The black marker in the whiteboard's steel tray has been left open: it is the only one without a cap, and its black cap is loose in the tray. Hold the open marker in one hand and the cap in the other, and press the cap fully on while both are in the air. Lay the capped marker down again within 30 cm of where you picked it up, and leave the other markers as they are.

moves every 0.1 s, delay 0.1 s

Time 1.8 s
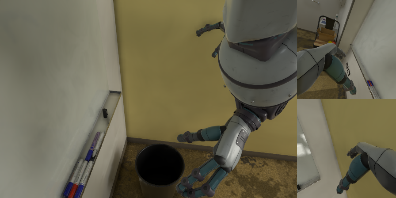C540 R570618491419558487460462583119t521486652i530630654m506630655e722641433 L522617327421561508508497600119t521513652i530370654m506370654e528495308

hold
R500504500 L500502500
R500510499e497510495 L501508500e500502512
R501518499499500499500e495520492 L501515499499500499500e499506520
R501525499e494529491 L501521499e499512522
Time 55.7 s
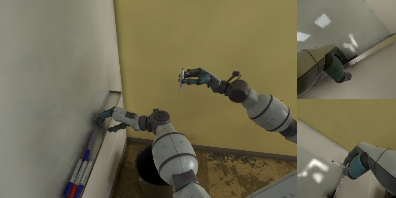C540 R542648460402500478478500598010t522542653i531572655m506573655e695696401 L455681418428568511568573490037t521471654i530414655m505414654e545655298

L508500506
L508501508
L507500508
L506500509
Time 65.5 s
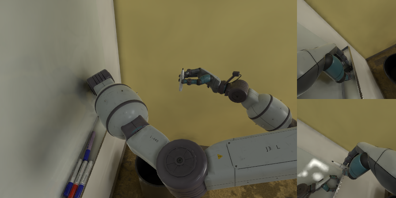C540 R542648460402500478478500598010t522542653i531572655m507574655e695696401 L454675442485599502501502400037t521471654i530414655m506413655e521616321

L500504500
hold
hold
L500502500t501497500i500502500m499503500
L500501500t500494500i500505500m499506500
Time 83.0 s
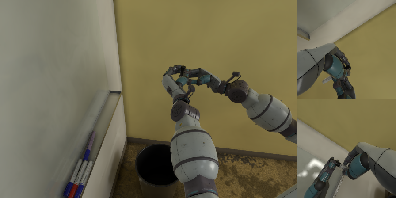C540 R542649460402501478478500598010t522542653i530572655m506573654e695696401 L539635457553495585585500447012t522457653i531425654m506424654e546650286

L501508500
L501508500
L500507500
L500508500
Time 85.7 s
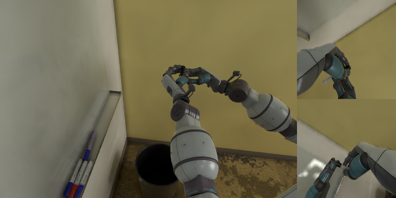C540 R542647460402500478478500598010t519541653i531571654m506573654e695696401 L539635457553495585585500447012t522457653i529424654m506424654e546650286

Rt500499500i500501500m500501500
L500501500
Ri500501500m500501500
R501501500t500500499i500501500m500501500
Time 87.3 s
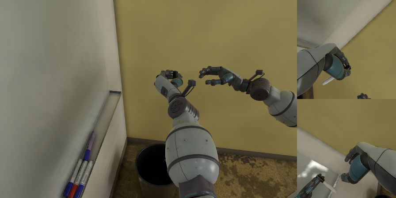C540 R570650467402500478478500598050t521523653i530593655m505593654e725697411 L528635446543521588590502456012t523457653i529424654m506425654e537626273

L470506493484493511500
L471506494484493511500
L471505495484493510500
L470506496484493510500
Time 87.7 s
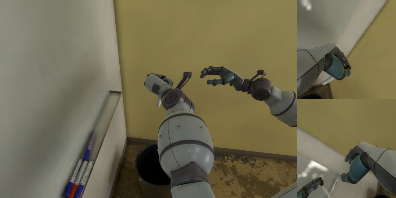C540 R571651467402500478478500598050t521523653i530593655m505593654e726696411 L515638443530545584593506464012t523457653i529424654m506425654e531612273

L470506496484494510500
L471507496484494510500
L471506496484493510500
L471507497484493511500
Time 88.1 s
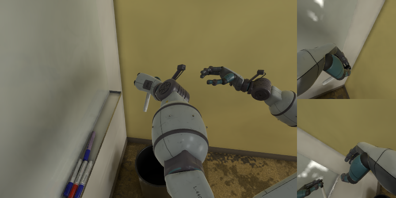C540 R571651467402500478478500598050t521523653i530593655m505593654e726696411 L503642440515566574595512470012t523457653i529424654m506425654e529609277

L471506497484493511500
L471508497484493510500e493504522
L471508497484492510500
L471508498484493511500
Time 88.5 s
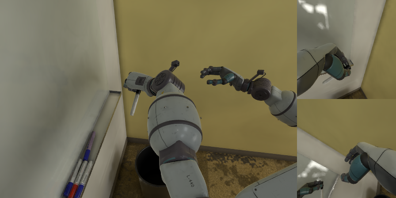C540 R571651467402500478478500598050t521523653i530593655m505593654e726697411 L490645438498581559595520475012t523457653i529424654m506425654e526611285

L471510499484493511500
L469512499484493510500
L469516501484493510500
L469519504485493509500
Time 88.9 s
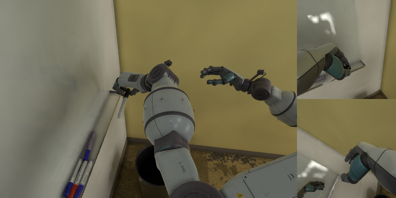C540 R571651467402500478478500598050t521523653i530593655m505593654e726697411 L477650437481590539593528479012t523457653i529424654m506425654e524615295

L472524508486494508500
L474525509488495506500
L480522508491497505500
L486516506494497503500e500506519
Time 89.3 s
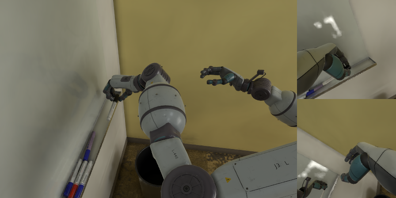C540 R571651467402501478478500598050t521523653i530593655m505593654e726697411 L465659438470593519592534480012t523457653i529424654m506425654e524620308

L493509503497498502500e499501512
Le500500504
L499500500
hold
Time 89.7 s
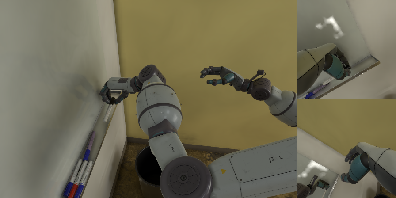C540 R571651467402500478478500598050t521523653i530593655m505593654e726697411 L461663439467593513591535480012t523457653i529424654m506425654e524622313

hold
hold
L499503500500502500500
L497506500500504499500
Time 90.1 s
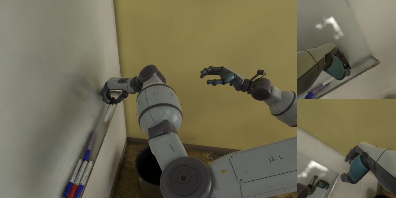C540 R571651467402500478478500598050t521523653i530593655m505593654e726696411 L461663440466593513591536480012t523457653i529424654m506425654e524622313

L495511500499505498500
L495513501499505497500
R500500500 L497514501499504498500
L498512500500502498500
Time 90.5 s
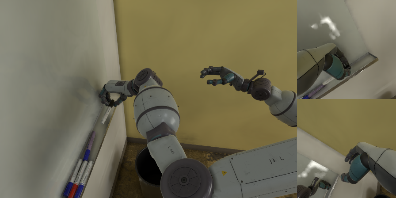C540 R571651467402500478478500598050t521523653i530593655m505593654e726696411 L459668440470594514591533474012t523457653i529424654m506425654e524622312

L500511500500501498500
L500510499
L500509500500500499500
L500506500500500499500
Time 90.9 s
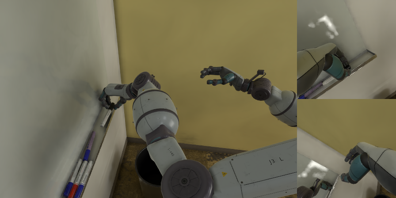C540 R571651467402500478478500598050t521523653i530593655m505593654e726696411 L459672440472595514591531472012t523457653i529424654m506425654e524623312

L500503500
hold
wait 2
L501503500t501488496i500509497m500504498
L502504500t499500500i500501500m500501500
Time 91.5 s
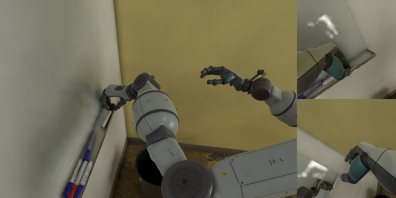C540 R571651467402500478478500598050t521523653i530593655m505593654e726696411 L459673440473595514591530472012t523457653i529424654m506425654e525624312

L503506499t500501500i500499500m500499500
L502508499
L502510499t500502500i500501499m500500499
L502509500500500501500i500502499m500501499
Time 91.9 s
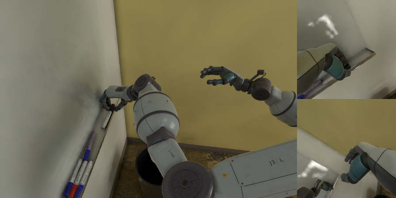C540 R571651467402500478478500598050t521523653i530593655m505593654e726696411 L460674439473595514591530472018t523458653i529419655m505421655e525624311

L501505500t500506500i500499499m500498499
L500502500500500501500t499508500i500498499m501497499
L499498500i501498499m501497499e498496500
L500494500t499503501
